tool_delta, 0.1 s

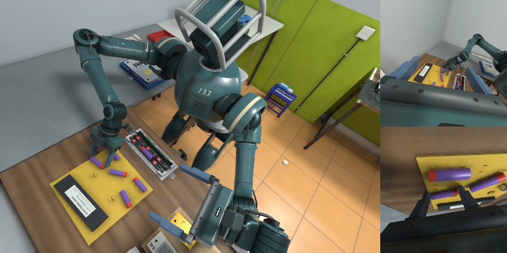R -237 696 340, -28 84 -47, 86 0 -52, 64. L 24 410 136, -87 16 47, 47 -2 88, 110. Base. Camera 715, 13 78 61, 99 -16 0

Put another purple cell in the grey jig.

R496500494500500500489 L500500500 B500500500
